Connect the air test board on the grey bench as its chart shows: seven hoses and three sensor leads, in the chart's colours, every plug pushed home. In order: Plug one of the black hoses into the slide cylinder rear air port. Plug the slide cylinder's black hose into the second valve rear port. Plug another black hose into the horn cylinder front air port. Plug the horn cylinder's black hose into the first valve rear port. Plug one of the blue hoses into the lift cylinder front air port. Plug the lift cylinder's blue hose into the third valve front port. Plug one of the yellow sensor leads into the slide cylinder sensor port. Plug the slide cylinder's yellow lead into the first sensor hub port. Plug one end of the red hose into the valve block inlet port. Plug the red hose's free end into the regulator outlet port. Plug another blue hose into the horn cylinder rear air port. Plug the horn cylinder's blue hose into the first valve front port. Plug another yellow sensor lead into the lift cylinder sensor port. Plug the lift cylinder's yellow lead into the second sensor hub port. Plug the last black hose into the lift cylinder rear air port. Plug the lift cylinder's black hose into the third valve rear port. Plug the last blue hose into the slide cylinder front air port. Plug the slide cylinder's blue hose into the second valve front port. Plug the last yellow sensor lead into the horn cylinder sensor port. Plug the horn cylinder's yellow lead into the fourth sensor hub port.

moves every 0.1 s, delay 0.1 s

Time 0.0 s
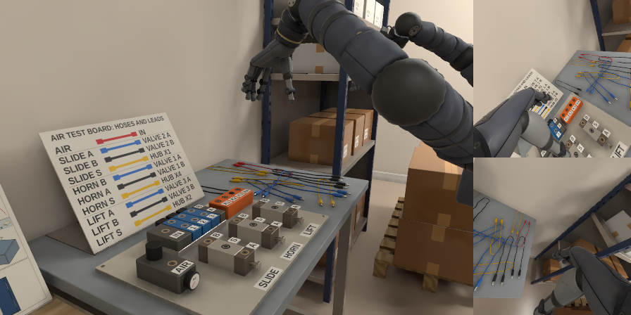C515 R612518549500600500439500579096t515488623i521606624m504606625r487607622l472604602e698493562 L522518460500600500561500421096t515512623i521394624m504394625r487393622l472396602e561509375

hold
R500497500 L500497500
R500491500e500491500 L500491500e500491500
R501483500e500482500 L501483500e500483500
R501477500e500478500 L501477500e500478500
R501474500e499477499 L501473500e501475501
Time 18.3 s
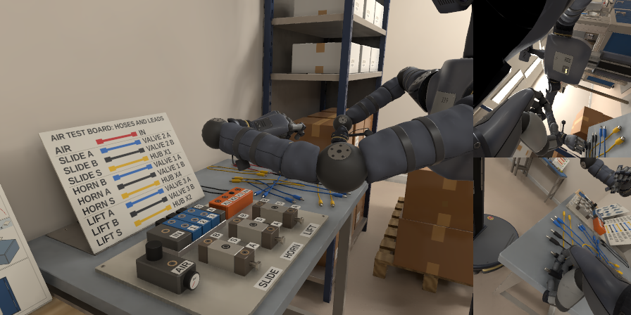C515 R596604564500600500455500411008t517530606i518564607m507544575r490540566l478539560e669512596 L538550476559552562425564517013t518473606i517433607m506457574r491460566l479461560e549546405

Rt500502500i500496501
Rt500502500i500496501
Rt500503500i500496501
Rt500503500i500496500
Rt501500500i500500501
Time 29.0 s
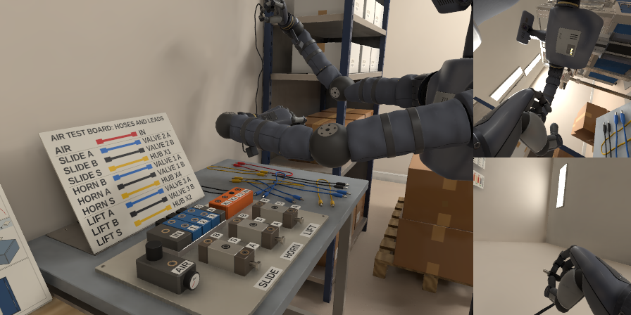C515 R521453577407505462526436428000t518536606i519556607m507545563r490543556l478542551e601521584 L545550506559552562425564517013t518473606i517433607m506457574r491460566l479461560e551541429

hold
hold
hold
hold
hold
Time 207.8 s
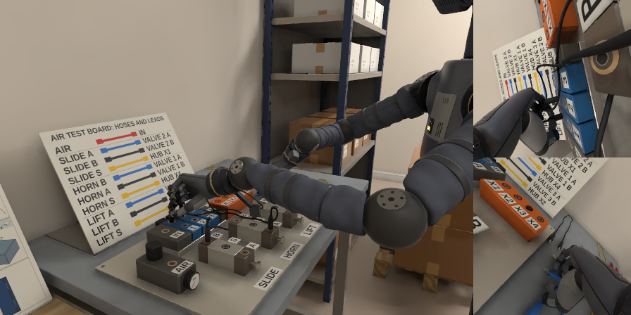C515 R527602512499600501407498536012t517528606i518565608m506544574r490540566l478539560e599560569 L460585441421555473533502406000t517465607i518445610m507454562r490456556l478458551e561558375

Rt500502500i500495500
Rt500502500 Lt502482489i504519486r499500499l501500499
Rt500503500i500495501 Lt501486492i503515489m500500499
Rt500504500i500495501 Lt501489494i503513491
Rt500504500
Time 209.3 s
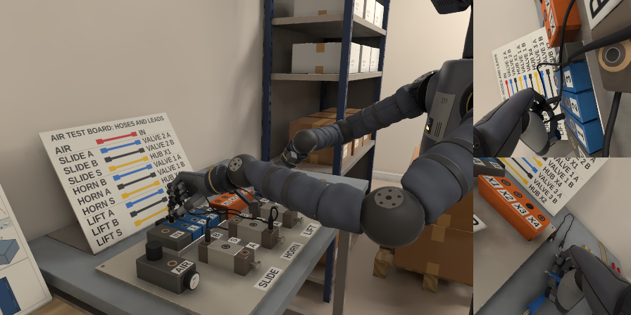C515 R527604513501600500407500536000t517536605i519556607m507544568r490540560l479539555e599560568 L459584441421555473533501406001t519466608i519446610m507455563r489457555l478458551e561557375

L501501500t500487493i503513492
Rm500500497r500501498l500501498 L501502500t500490494i502509493m500500502r500501501l501501501
Lt499497497i500499496m500500503r501502505l501501503
Ri504480487m500501498r500501499l500501499 Lt499504499i499491498m500501509r500501506l502504506
Lt499505500i499489499m500501509r500502508l501502504
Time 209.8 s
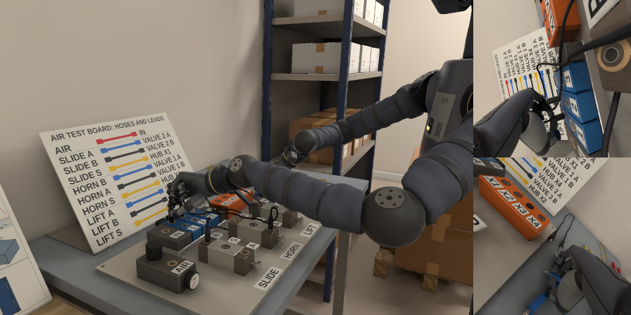C515 R527604513500600500407500536000t517536605i519556607m507544564r490541557l478541552e599560568 L459584441421555473533501406001t519466607i519445609m507455564r490458557l478459552e561557375

Lt499506500i499490500
Rr499501499 Lt499503500i499496500m500501503l500500502
Lm500500502r500500502
R500500500 Lt500499500i500501500
R500489501 L502498501501500496500l500500502
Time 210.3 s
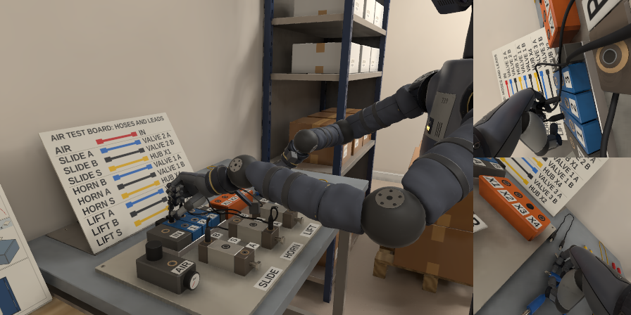C515 R527604512500600500407500536000t517536605i519556607m507545563r490542556l478541551e599560568 L460584441421555473533501406011t517472606i517434607m507457573r490460565l479461557e561557375

R501475501e495487505 L504494501503500491500
R502464504500499502500 L504490501504500488500
R504459507501497504500 L505490501505500486500
R506459512502495505500 L507488503506500485500
R507462517502494507500 L509485506506500484500t500502500i500499500
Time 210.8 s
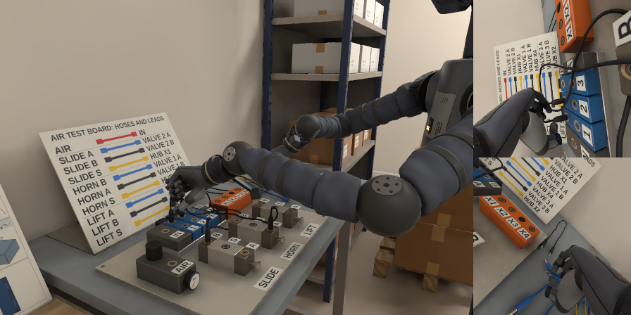C515 R528589514497600501406497534000t517536605i519556608m507545563r489542556l478541551e598554572 L462582442431569477533501406011t517471606i518435607m507457574r490459566l478461559e558551375

R508463519502493508500 L514479511506501483500
R509463519503492508500e518480523 L519474514506502483500
R509463520503493508500e520478523 L520472510507507487500i500499500
R509464520502493508500 L519474503508513492500
R510465521502492509500 L517475498508516495500
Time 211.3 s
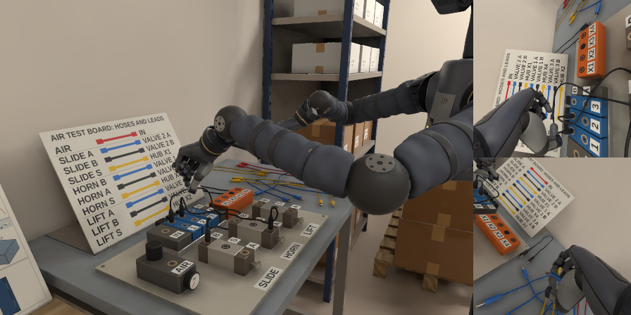C515 R532569525482598505404482521000t517536605i519556608m507545563r489542556l478541551e608543584 L471571448454588489528503404013t517473606i518434607m507456574r490459566l478461559e554544376

R511467524503492509500 L516476496508517497500
R512470528503493509500 L516478497508517498500
R513472530502493508500 L516480497508517498500e503497492
R513475531502492508500 L517484498508517498500
R514477533502492509500 L519487499509517498500
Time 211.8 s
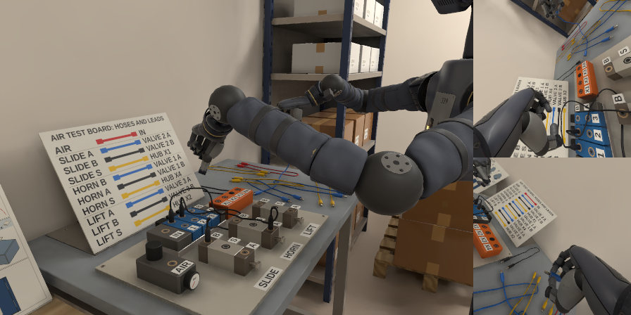C515 R538551539465594506407465506000t517536605i519556608m507545563r489542556l478541551e628533595 L481558447460590516497517401013t517473606i518433608m507456574r490459566l478461559e556541371

R515479534502493509500 L521492500508517497500
R515481535502493508500 L522495502508517498500
R514482536502493508500 L522497503508517498500
R514480535502493509500 L522498503508517497500
R514478533502492509500 L522498504508517497500
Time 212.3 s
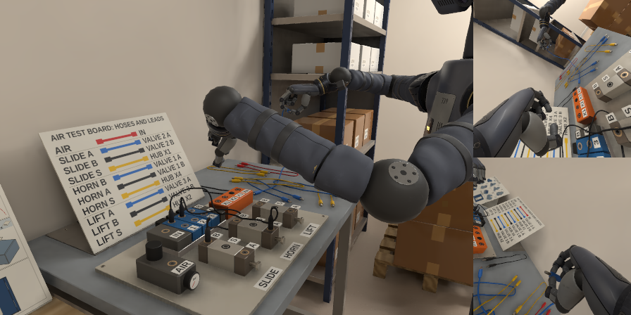C515 R545539558450586504414450491000t517536605i519556608m507545563r489542556l478541551e660518598 L493553449473587542467532411013t517473606i518433608m507456574r490459566l478461559e558545370

R513476531502492509500 L523499504508517498500
R510474527502493508500e526483490 L520499504507516498500
R507474521502494508500e517493493 L517499503506514498500
R505473518502494508500e513502496 L517499504506513498500
R505469517503493508500 L519499504507514498500
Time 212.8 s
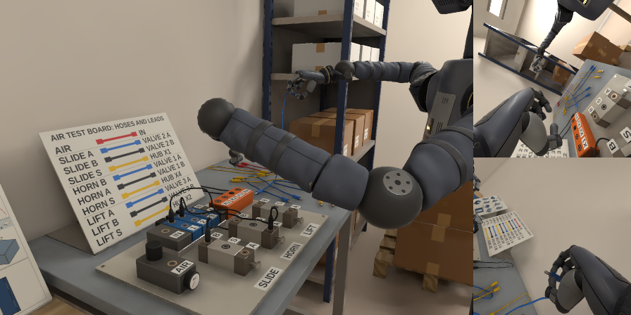C515 R551525573436577500425438478000t517536605i519556608m507545563r489542556l478541551e678507593 L505552451492580559444545431013t517473606i517433608m507456574r490459566l478461559e557549374

R506464515503492508500 L521499505508516498500
R505461512502492508500 L523499505508517498500
R503460510502492509500 L522499505507517498500
R502460509503492509500 L522498505508518498500e496502512
R502460509503493508500 L522498505508518498500e497503513
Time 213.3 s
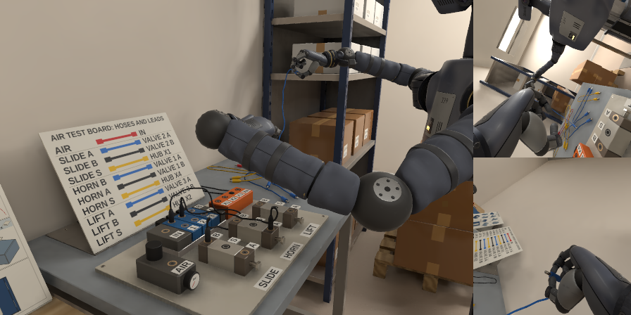C515 R553504581425566494440428465000t517536605i519556608m507545563r489542556l478541551e678514594 L518551454514571570429556458013t517473606i517433608m507456574r490459566l478461559e557552379

R502459509503493508500 L522498505508517498500e497506515
R503459510502493509500 L523499506508517497500e498507516
R503459510502493509500 L522499506507517497500
R502460510503493509500 L521499506507517498500
R502460510503493508500 L519499505507514499500e498503513
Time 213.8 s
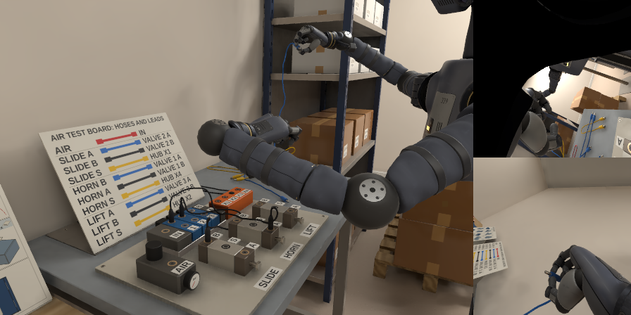C515 R555481586417554486457422454000t517536605i519556608m507545563r489542556l478541551e669516597 L531549457540558571423563492013t517473606i517433608m507456574r490459566l478461559e556555387

R502461509502493508500 L514499504505511498500e498497504
R502464507502494508500 L508499501e497496500
R501471506502495506500 Le499498499
R501484503501497503500 L500500500501500500500
hold
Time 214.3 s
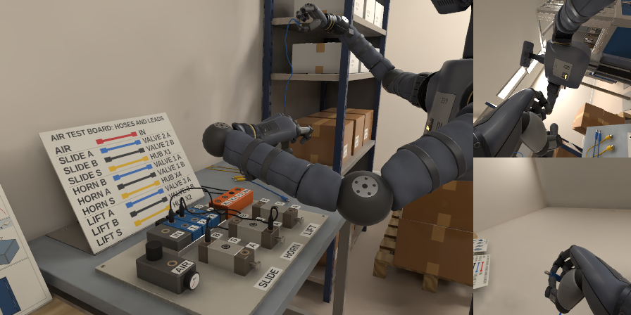C515 R555461591412542477475419446000t517536605i519556608m507545563r489542556l478541551e655514599 L538548459553552567424565509013t517473606i517433608m507456574r490459566l478461559e555555390

hold
hold
hold
hold
L500501499
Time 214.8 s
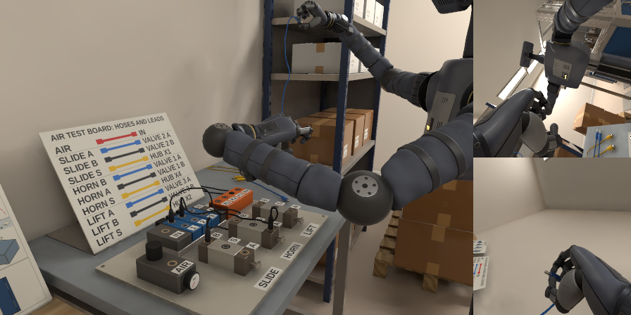C515 R556460591412542477476419446000t517536605i519556608m507545563r489542556l478541551e654514599 L538549459553552567424565510013t517473606i517433608m507456574r490459566l478461559e555555390

L500501499
L500501499
hold
hold
hold
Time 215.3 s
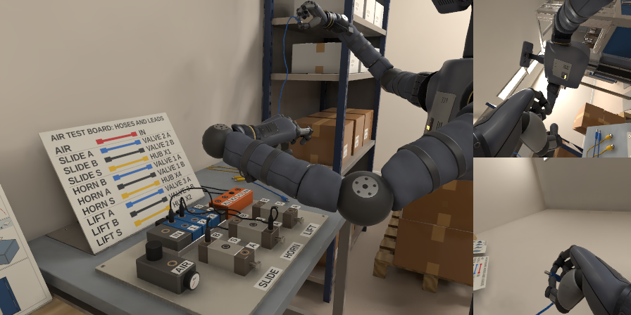C515 R556460591412542477476419446000t517536605i519556608m507545563r489542556l478541551e654514599 L538549459553552567424565510013t517473606i517433608m507456574r490459566l478461559e555555390

R500499500
hold
hold
hold
hold
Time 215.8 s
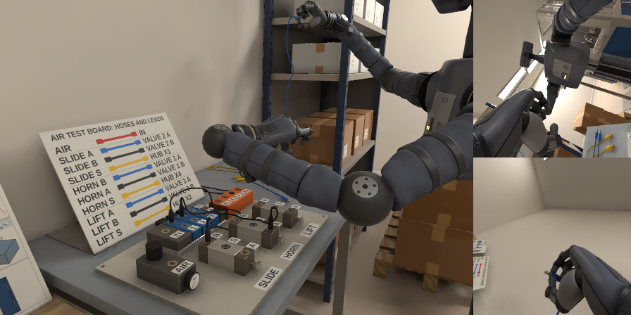C515 R556460591412542477476419446000t517536605i519556608m507545563r489542556l478541551e654514599 L538549459553552567424565510013t517473606i517433608m507456574r490459566l478461559e555555390

hold
hold
hold
hold
hold
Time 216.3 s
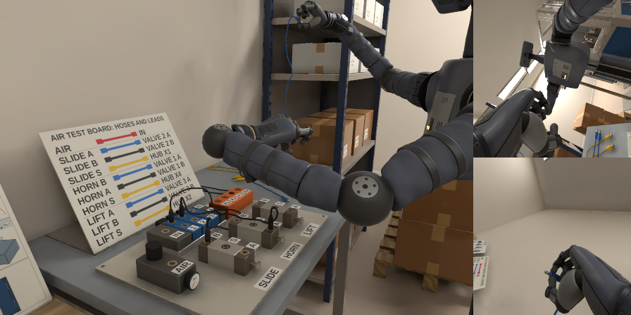C515 R556460591412542477476419446000t517536605i519556608m507545563r489542556l478541551e654514599 L538549459553552567424565510013t517473606i517433608m507456574r490459566l478461559e555555390

hold
hold
hold
hold
hold
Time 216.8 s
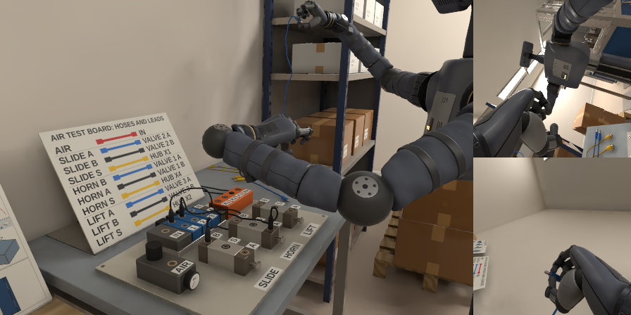C515 R556460591412542477476419446000t517536605i519556608m507545563r489542556l478541551e654514599 L538549459553552567424565510013t517473606i518433608m507456574r490459566l478461559e555555390

hold
hold
hold
hold
hold
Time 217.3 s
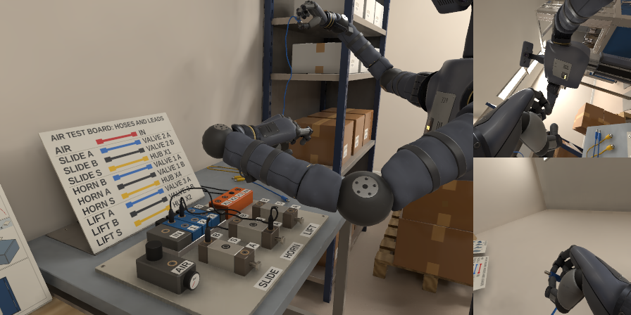C515 R556460591412542477476419446000t517536605i519556608m507545563r489542556l478541551e654514599 L538549459553552567424565510013t517473606i518433608m507456574r490459566l478461559e555555390

hold
Ri505479485r500501499
hold
hold
hold
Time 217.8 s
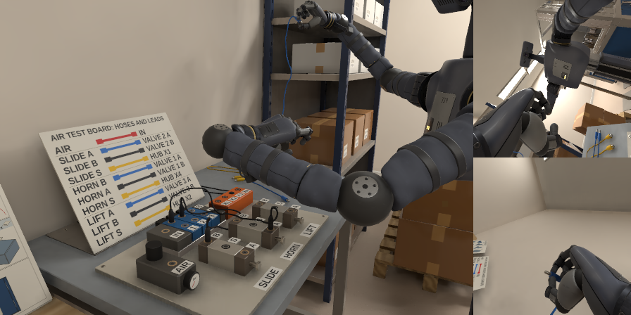C515 R556460591412542477476419446000t517536605i519556608m507545563r490543556l478541551e654514599 L538549459553552567424565510013t517473606i517433608m507456574r490459566l478461559e555555390

hold
hold
hold
hold
hold
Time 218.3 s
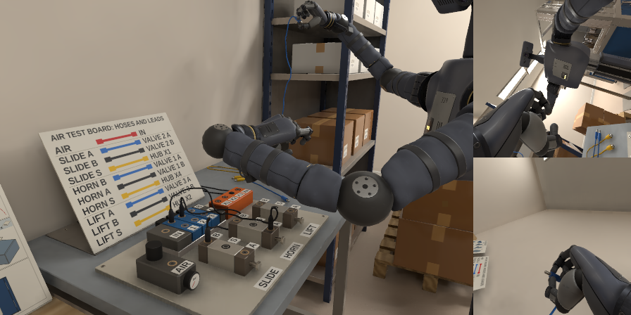C515 R556460591412542477476419446000t517536605i519556608m507545563r490543556l478541551e654514599 L538549459553552567424565510013t517473606i517433608m507456574r490459566l478461559e555555390

hold
hold
hold
hold
hold
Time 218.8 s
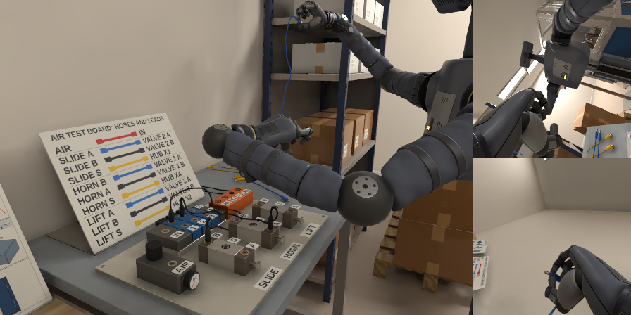C515 R556460591412542477476419446000t517536605i519556608m507545563r490543556l478541551e654514599 L538549459553552567424565510013t517473606i517433608m507456574r490459566l478461559e555555390

hold
hold
hold
hold
hold
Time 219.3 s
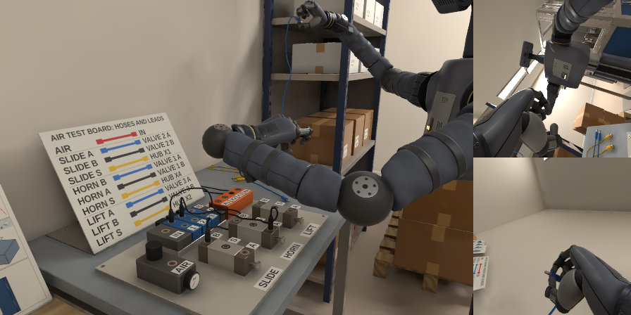C515 R556460591412542477476419446000t517536605i519556608m507545563r490543556l478541551e654514599 L538549459553552567424565510013t517473606i518433608m507456574r490459566l478461559e555555390

hold
hold
hold
hold
hold
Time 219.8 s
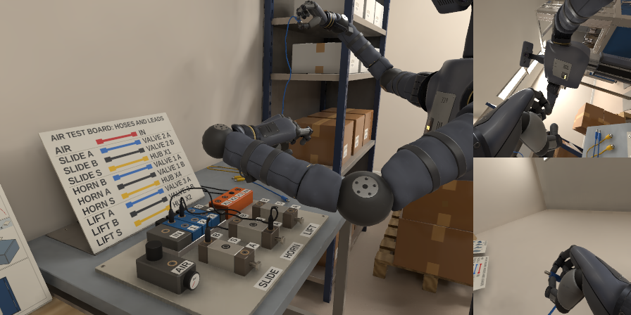C515 R556460591412542477476419446000t517536605i519556608m507545563r490543556l478541551e654514599 L538549459553552567424565510013t517473606i517433608m507456574r490459566l478461559e555555390

hold
hold
hold
hold
hold
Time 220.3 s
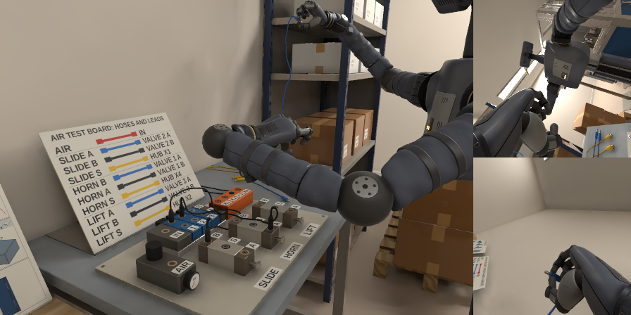C515 R556460591412542477476419446000t517536605i519556608m507545563r490543556l478541551e654514599 L538549459553552567424565510013t517473606i517433608m507456574r490459566l478461559e555555390

hold
hold
hold
hold
hold
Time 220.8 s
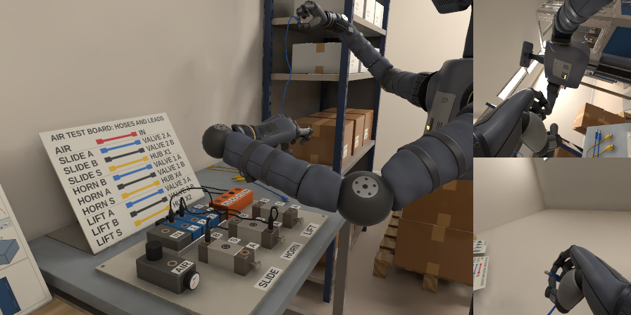C515 R556460591412542477476419446000t517536605i519556608m507545563r490543556l478541551e654514599 L538549459553552567424565510013t517473606i517433608m507456574r490459566l478461559e555555390

hold
hold
hold
hold
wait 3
R501501498
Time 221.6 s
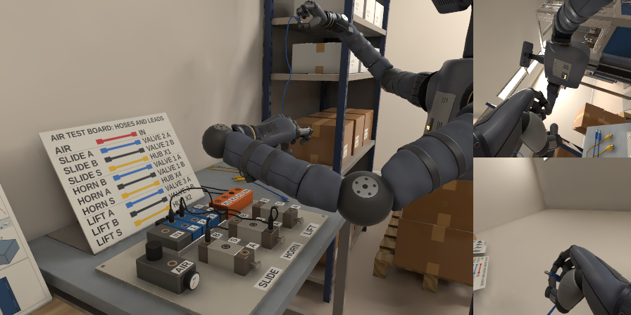C515 R556460591412542477476419446000t517536605i519556608m507545563r490543556l478541551e654514599 L538549459553552567424565510013t517473606i517433608m507456574r490459566l478461559e555555390

R508505490504500496500
R516509481508500491500
R520510477510499489500
R520511476510499489500
R519512477510499489500
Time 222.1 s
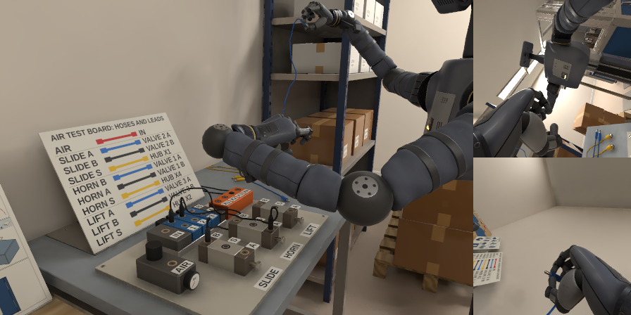C515 R561464584417553481468428438000t517536605i519556608m507545563r490543556l478541551e657514599 L538549459553552567424565510013t517473606i517433608m507456574r490459566l478461559e555555390

R518512477510499488500
R518511477510499489500
R518512476510499489500
R519512476510499489500
R519512476510499489500
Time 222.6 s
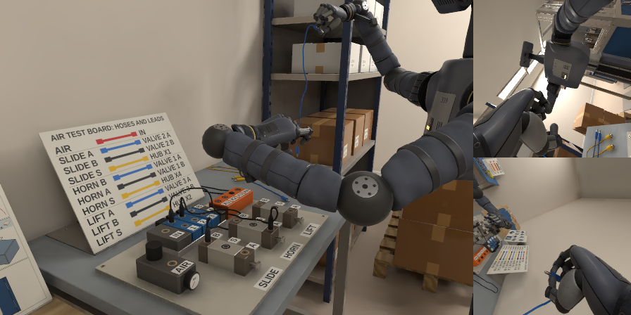C515 R572471572431572492456449426000t517536605i519556608m507545563r490543556l478541551e658513599 L538549459553552567424565510013t517473606i517433608m507456574r490459566l478461559e555555390

R518512476510499488500t503519489i505479484
R517512477509499489500
R514509481507499491500
R510508487505499493500
R506515493503499497500
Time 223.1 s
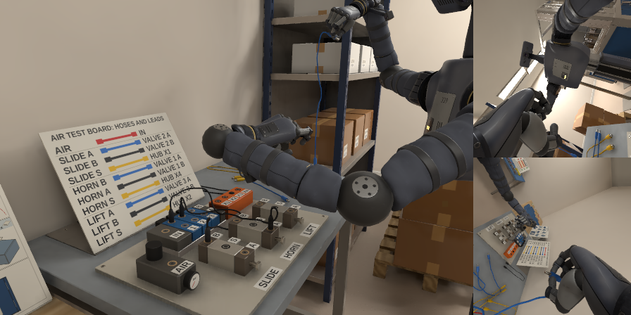C515 R582478560447584505449472419000t517536605i519556608m507545563r490543556l478541551e653510599 L538549458553552567424565510013t517473606i517433608m507456574r490459566l478461559e555555390

R502523497
R500526496
R497525491
R490525484498497501500
R482524477496494502500
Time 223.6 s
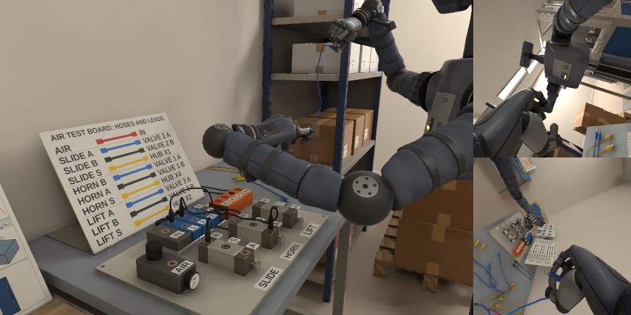C515 R583490556449586507449476418000t517536605i519556608m507545563r490543556l478541551e661514598 L538549459553552567424565510013t517473606i517433608m507456574r490459566l478461559e555555390

R474522472494492504500
R468520468493489506500
R466520465492488507500
R466521465491487507500
R469522467490486507500
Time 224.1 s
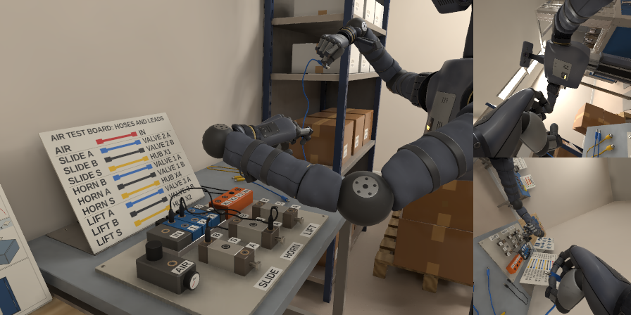C515 R568502540443581489465463414000t516536605i519556608m507545563r490543556l478541551e659515599 L538549459553552567424565510013t517473606i517433608m507456574r490459566l478461559e555555390

R473522469490486508500
R479522473490485508500
R484522477490485508500e483507500 L501500502e500500499
R489522481490486508500 L502500511e496498506
R493521484490486508500 L503499522
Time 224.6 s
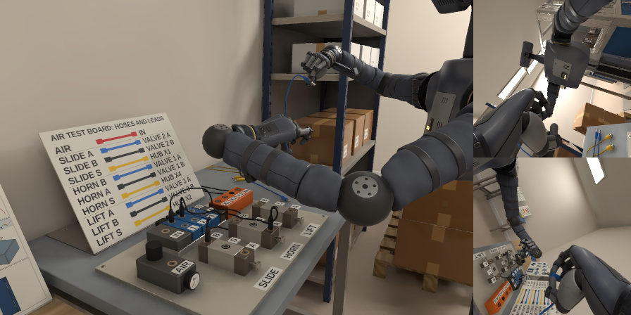C515 R554514522440568458496445417000t516536605i519556608m507545563r490543556l478541551e648518599 L538549459553552567424565510013t517473606i517433608m507456574r490459566l478461559e555555390

R496521486491486508500e484519498 L504500531
R497520488491487507500e481529496 L504500535
R498520488491487507500e480540493 L504500538
R498521487491486508500e478545489 L505500540
R497522486491485507500e476546485 L505500535500500501500
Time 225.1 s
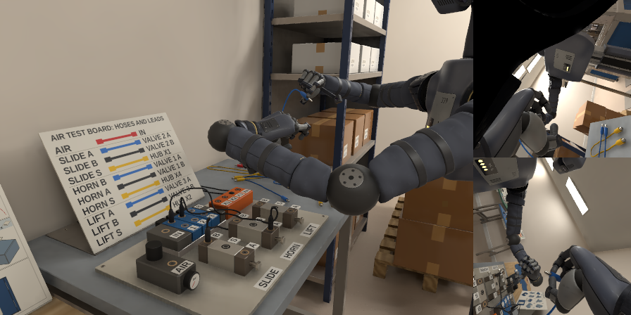C515 R552525514446550433525433430000t516536605i519556608m507545563r490543556l478541551e638531598 L540549476553552567424565510013t517473606i517433608m507456574r490459566l478461559e553554401

R497522486490485507500e475548480 L504500528
R497522485490486507500e475549474 L502500517
R497522485491486507500e475547469
R497522484491485507500e475544465
R497522484491485507500e474541461
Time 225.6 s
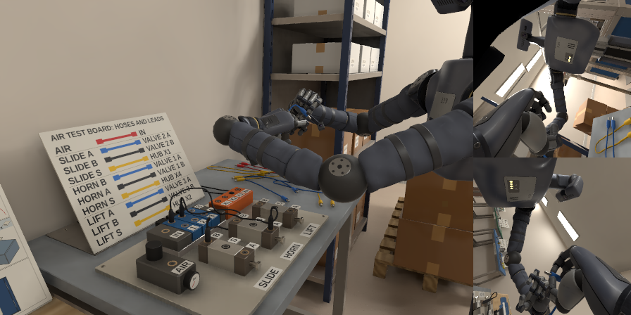C515 R551536505462528412551427454000t516536605i519556608m507545563r490543556l478541551e625558585 L542549489553552567424564510013t517473606i518433608m507456574r490459566l478461559e552553410

R496522485491486508500e475537457
R496522485491486508500e476531454
R497520486492487506500e478523458
R498516488494489505500e482513468
R499510492497493503500
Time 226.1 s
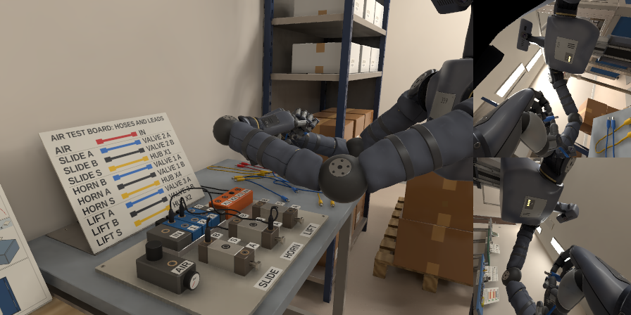C515 R550548497485508401570430484000t516536605i519556608m507545563r490543556l478541551e611577562 L542549488553552567424564510013t517473606i517433608m507456574r490459566l478461559e552553410

R500503497499497501500
R500500500
hold
hold
hold
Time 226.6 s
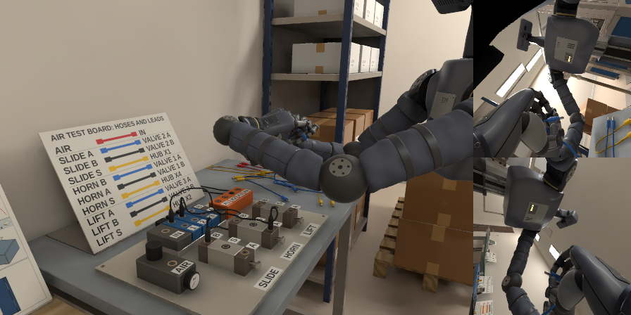C515 R550550495491504400573432491000t516536605i519556608m507545563r490543556l478541551e608578557 L542549488553552567424564510013t517473606i517433608m507456574r490459566l478461559e552553410

hold
hold
hold
hold
hold
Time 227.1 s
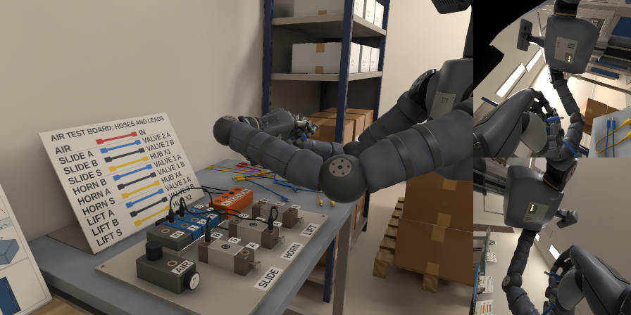C515 R550550495491504400573432491000t516536605i519556608m507545563r490543556l478541551e608578557 L542549488553552567424564510013t517473606i518433608m507456574r490459566l478461559e552553410

hold
hold
hold
hold
hold
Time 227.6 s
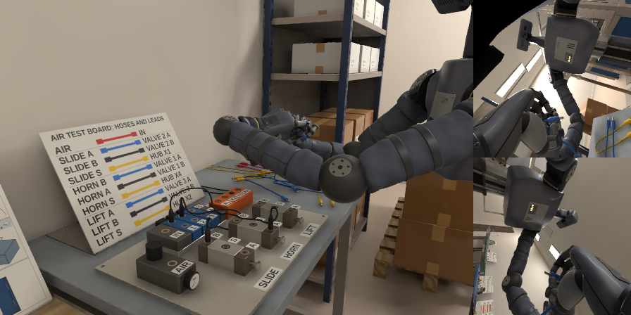C515 R550550495491504401573432491000t516536605i519556608m507545563r490543556l478541551e608578557 L542549488553552567424564510013t517473606i517433608m507456574r490459566l478461559e552553410

hold
L508498507500500503500
L516496514500501505500
L517496519500501505500
L514497521500500505500
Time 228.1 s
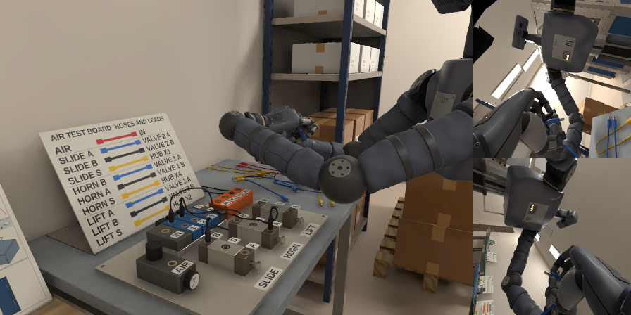C515 R550550495491504401573432491000t516536605i519556608m507545563r490543556l478541551e608578557 L546548492551555567421560511013t517473606i517433608m507456574r490459566l478461559e552553411

L509498520
L504500516
L501500509
hold
hold
